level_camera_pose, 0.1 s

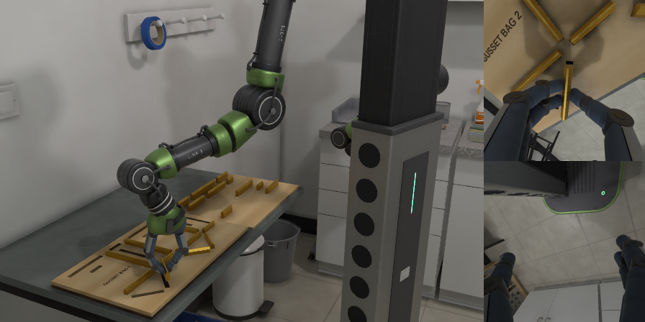R 432 680 1595, 19 96 -20, -65 28 70, 126, tips 0 -75 146, 12 74 147, -12 74 147. L -187 627 1092, -10 99 -3, 94 11 31, 3, tips 0 13 144, 12 -8 146, -12 -7 146. Base. Camera 1484, 0 32 95, 100 1 0
R608670649519596480435528570126t500500500i500500500m500500500 L453657523490599497594511531003t500500500i500500500m500500500 B500500500

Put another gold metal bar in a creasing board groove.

L453659523488599497595512529000t500474485i500521489m500522487
